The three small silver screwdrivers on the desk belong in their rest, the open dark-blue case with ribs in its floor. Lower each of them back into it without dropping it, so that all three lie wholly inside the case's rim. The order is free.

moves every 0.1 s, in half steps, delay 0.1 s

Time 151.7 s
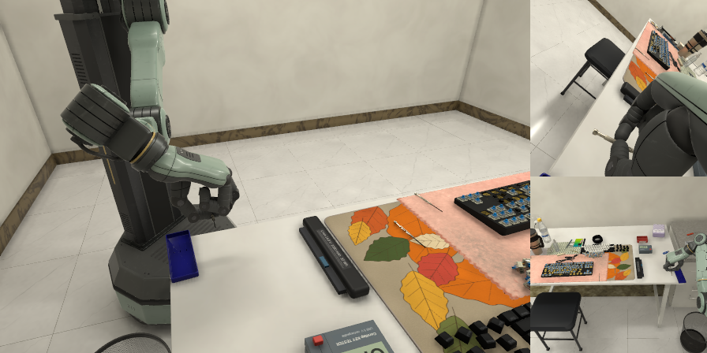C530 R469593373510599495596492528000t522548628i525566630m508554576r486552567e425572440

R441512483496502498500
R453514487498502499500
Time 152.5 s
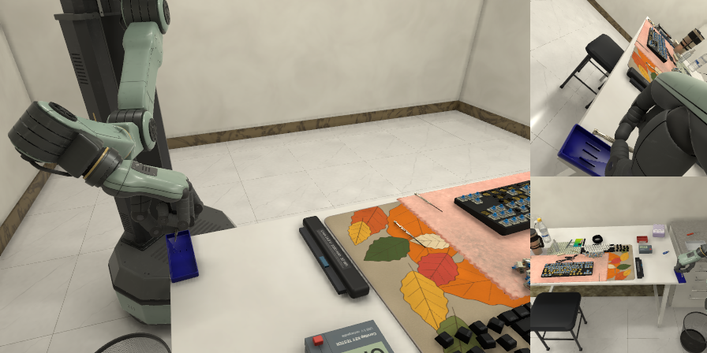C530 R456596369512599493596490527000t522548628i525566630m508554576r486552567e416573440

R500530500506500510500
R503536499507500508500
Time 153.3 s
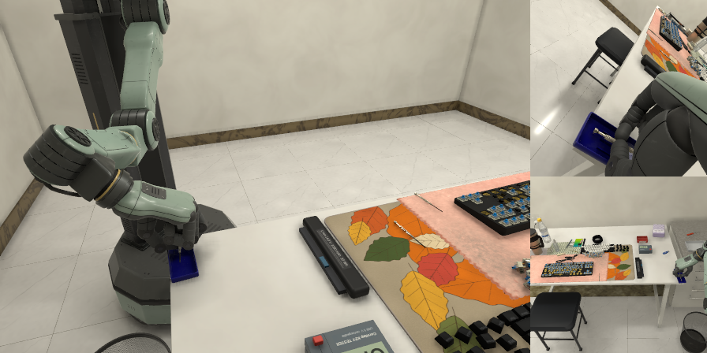C530 R455606369505600498596496527000t522548628i525566630m508554576r486552567e417573440

Rt500499500i500501500
hold
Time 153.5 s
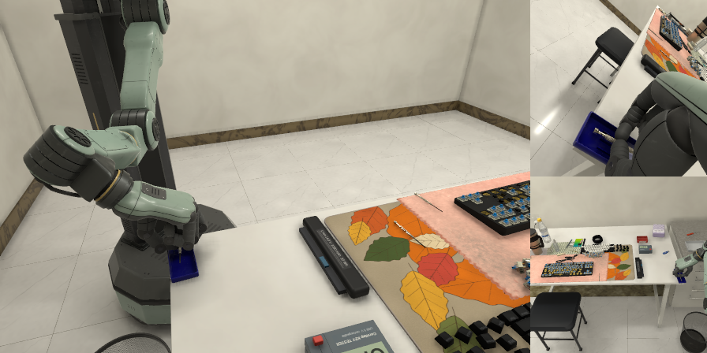C530 R455606369505600498596496527000t522548628i525566630m508554576r486552567e417573440

Rt500498500i500501500
Ri500502500
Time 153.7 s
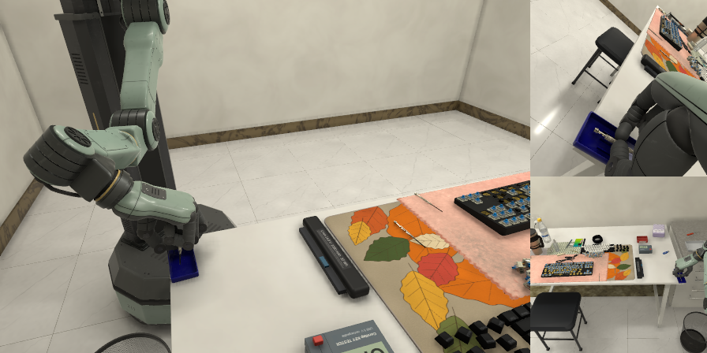C530 R455606369505600498596496526000t522547628i525567630m508554576r486552567e417573440

Rt500497500i499503500
Rt500495500i499504500m500499506r500498505
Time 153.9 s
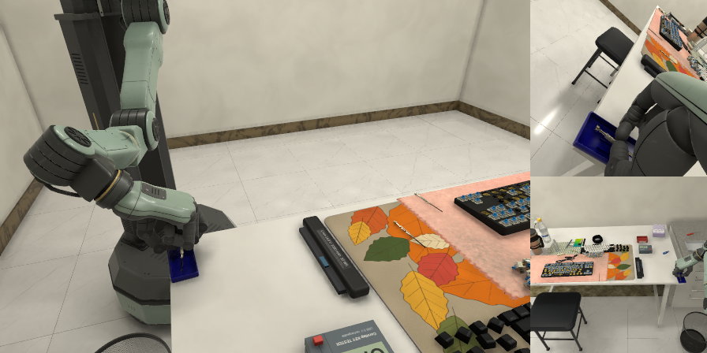C530 R455606369505600498596496526000t522546628i525568630m508554576r486552567e417573440

Ri499504500m500499507r500496508
Rt500497501m500500507r500497508
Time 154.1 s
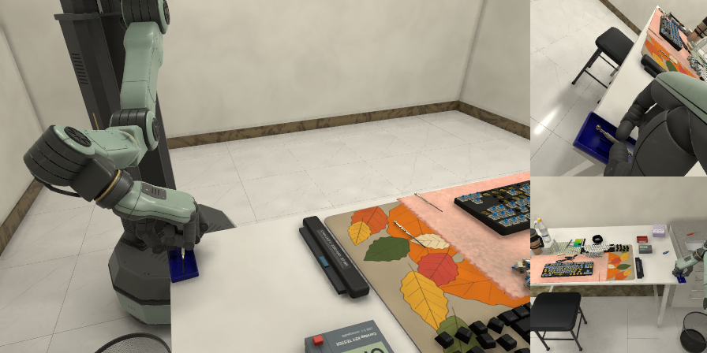C530 R455606369505600498596496526000t522543628i524571630m508553579r487551570e417573440

Rm500500504r500499506
Rr500500504
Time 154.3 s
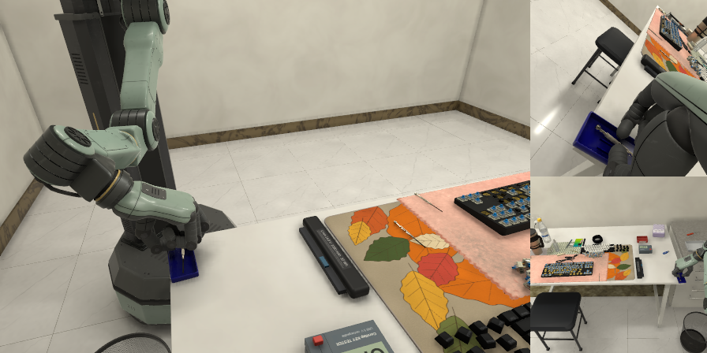C530 R455606369505600498596496526003t522541628i524572630m508553583r487548576e417573440

Rm500500503r500500503
hold
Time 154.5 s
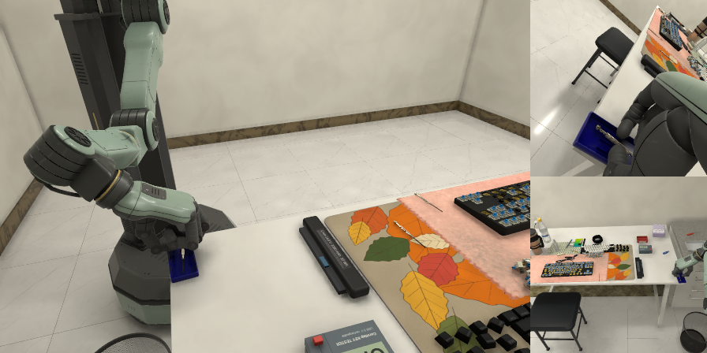C530 R455606369505600498596496526003t522541629i524573630m508553585r487548579e417573440

Rm500500503
R500498500m500500503
R500486500
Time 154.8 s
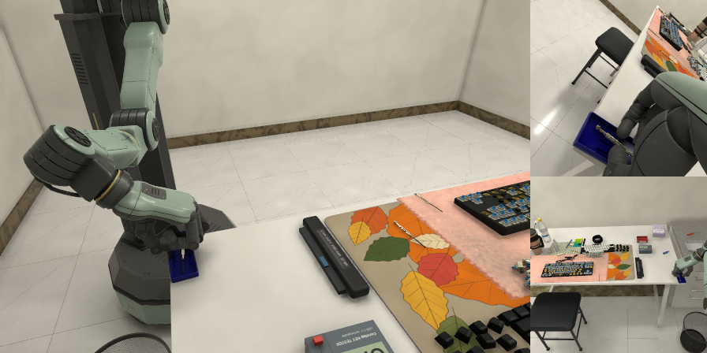C530 R455606369505600498596496526003t522541629i524573630m508553587r487548579e417573440

R502472501t500498500i500502501m500500502
R508460502497502496500t500496500i500504500
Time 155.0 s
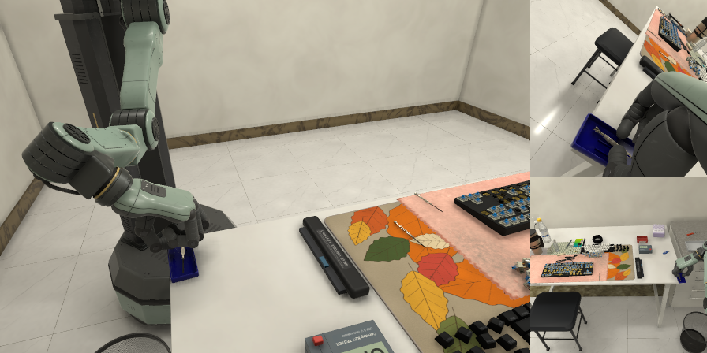C530 R455604369505600498596496526003t522541629i524573630m508553588r487548579e417573440

R517454502495504493500
R538456504498508499500
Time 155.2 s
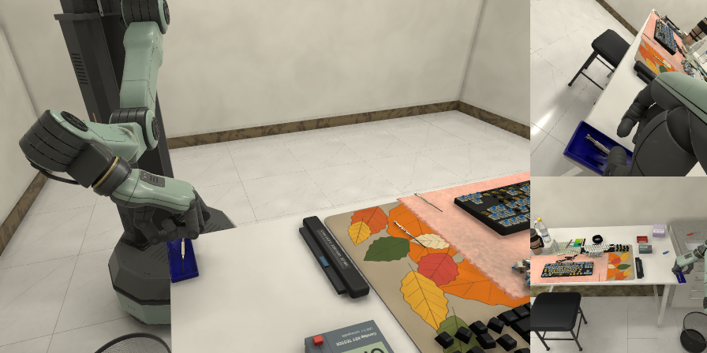C530 R457599369507600496597494525007t522538629i524575631m508553589r487548579e418572439

R563462506504510505500
R585476506504512505500
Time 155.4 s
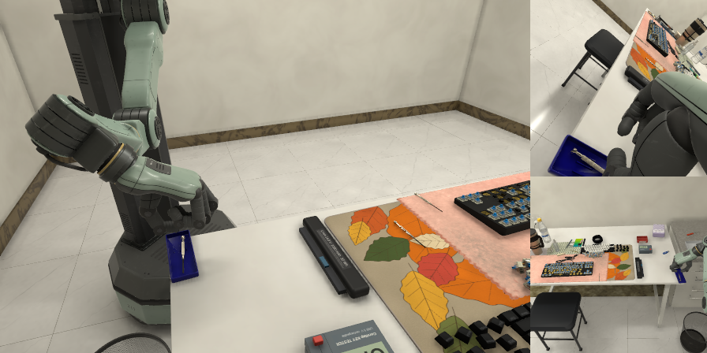C530 R462594370507600496597494522008t522537629i524576630m508553589r487548579e419572439

R596490507501514503500
R599496509500514500500
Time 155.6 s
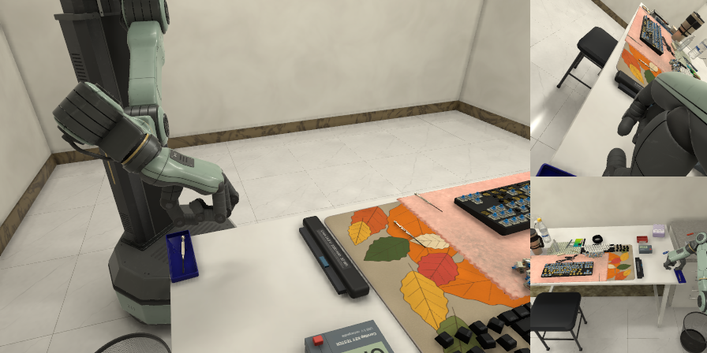C530 R472592371505600497598496517009t522537629i524577630m508553589r487548579e424570439

R601498510498514499500
R604500509498514499500
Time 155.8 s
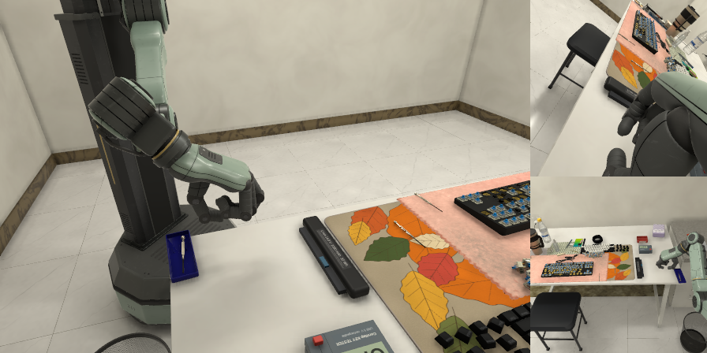C530 R483592372504600497599496512009t522537629i524577630m508553589r487548579e430571440

R604502509498514499500
R602500508499514497500
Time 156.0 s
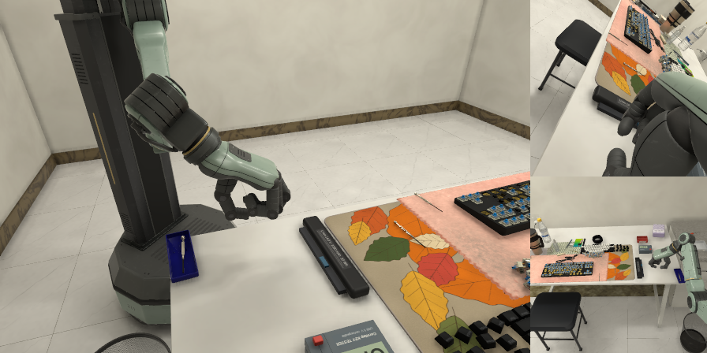C530 R495592373504600496600496506009t522537629i524577630m508553589r487548579e436570442

R602500508499516497500
R602500508498516499500
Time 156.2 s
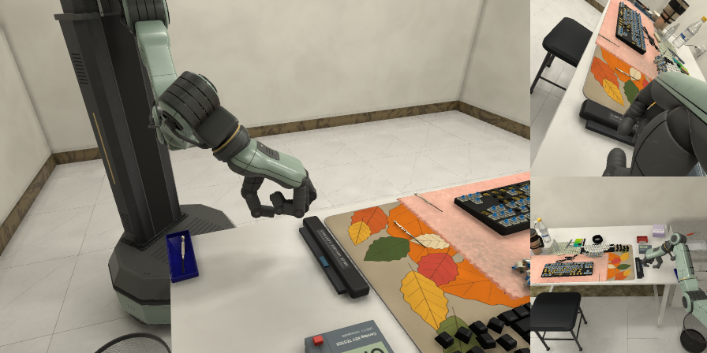C530 R506592374504600496600496501009t522537629i524577630m508553589r487548579e442570443

R604500509498514499500
R602500508498514499500
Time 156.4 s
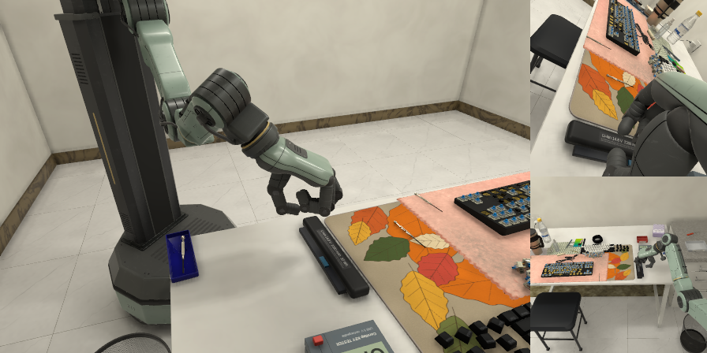C530 R518592375504600496600496495009t522537629i524577630m508553589r487548579e448568444

R602502508498514499500
R602506508496514498500
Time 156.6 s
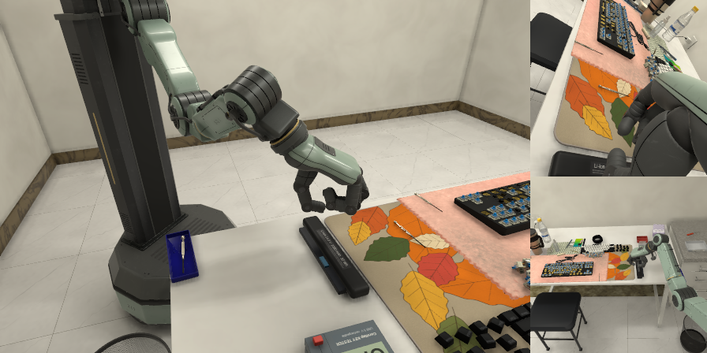C530 R529592376504600496599496489009t522537629i524577630m508553589r487548579e454565446

R600510507496516498500
R593512508498514499500
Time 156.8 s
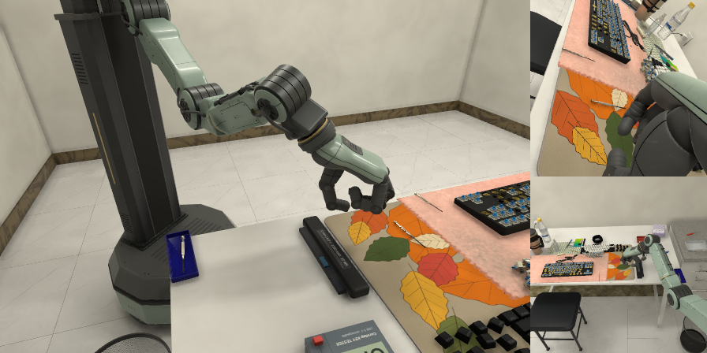C530 R541593377503600495599496484009t522537629i524577630m508553589r487548579e460561447

R584510508498512499500
R571510506496510498500
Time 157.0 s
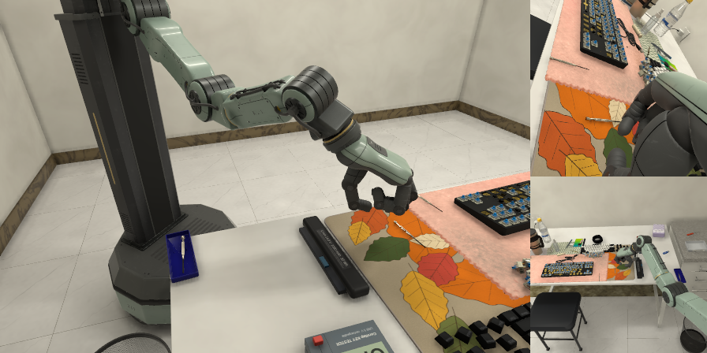C530 R551594378503600495598496479009t522537629i524577630m508553589r487548579e466557448

R559510504496510498500
R546508502498508499500
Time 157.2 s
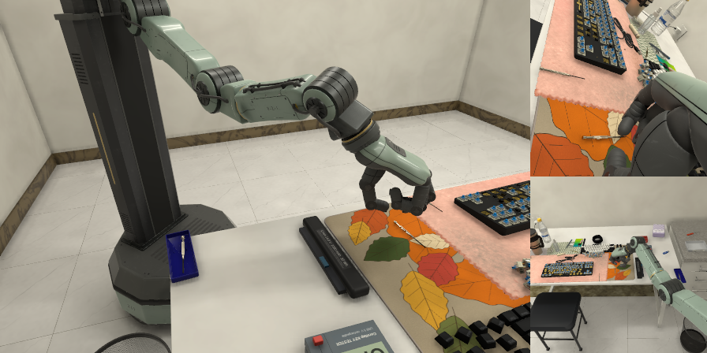C530 R558595378503600494597496475009t522537629i524577630m508553589r487548579e471552449

R536506501498504499500
R519504499
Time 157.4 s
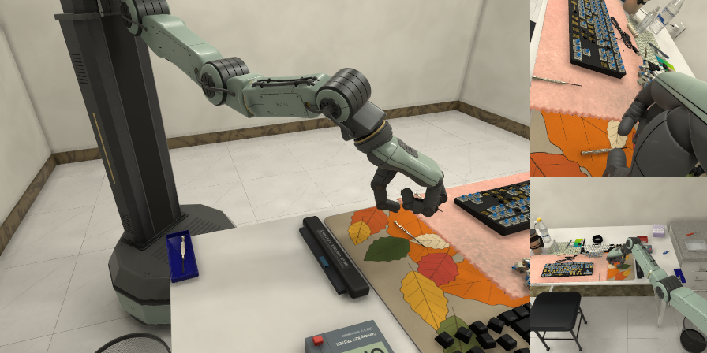C530 R563596379503600494596496473009t522537629i524577630m508553589r487548579e474548450

R504502500499502497500
R500500500
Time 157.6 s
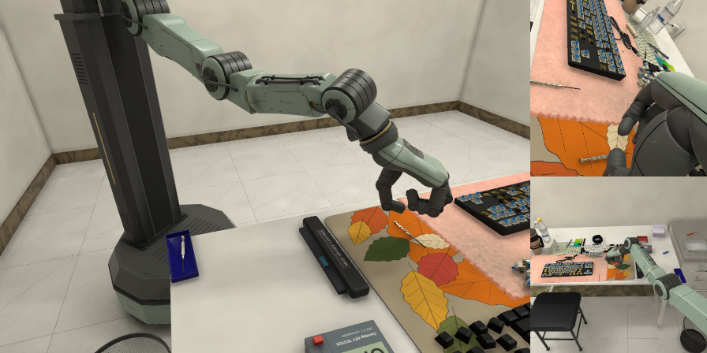C530 R565596379503600494596495472009t522537629i524577630m508553589r487548579e475544450

hold
hold
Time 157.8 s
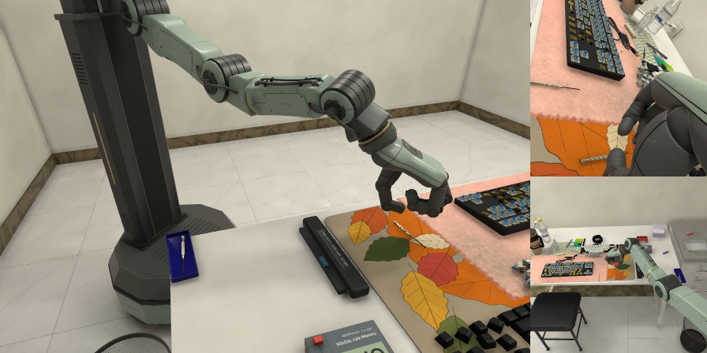C530 R565597379504600494596494472009t522537629i524577630m508553589r487548579e475546450

hold
R499514497499504502500t500498500i499501500
R497528496501508503500
